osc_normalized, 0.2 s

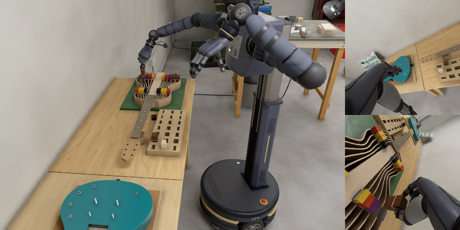R 534 -530 152, 40 -15 -91, 35 94 0, 15, tips 15 26 124, 15 68 125, 7 44 63, -10 43 56, -22 42 50. L 399 381 463, 0 0 -100, -100 0 0, 96, tips 15 12 123, 21 -106 124, 4 -106 125, -13 -107 122, -28 -104 102. Base. Camera 739 1315 877, -18 -84 -52, -97 23 -3

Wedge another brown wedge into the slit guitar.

[0.001, -0.075, -0.035, 0.000, 0.000, 0.000, 0.99, 0.000, 0.000, 0.000, 0.000, 0.000, 0.000, 0.000, 0.000, 0.000, 0.000, 0.000, 0.000, 0.000, 0.000, 0.000, 0.000, 0.000, 0.000, 0.000, 0.000, 0.000, -1.00, 0.000, 0.000, 0.000, 0.000, 0.000, 0.000, 0.000, 0.000, 0.000, 0.000, 0.000, 0.000, 0.000, 0.000, 0.000, 0.000, 0.000, 0.000]
